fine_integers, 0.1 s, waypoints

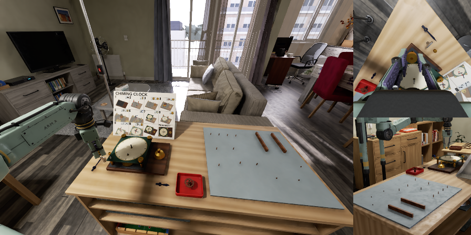R 708 269 144, 0 0 -100, 90 43 0, 24. Base. Camera 243 -14 605, 82 -13 -56, -16 -99 0
70769,26935,14375,-16809,-26504,56,2406,0,0,0

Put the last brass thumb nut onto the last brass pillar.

72057,24291,14775,-13084,-28534,62,1460,23,-1,2
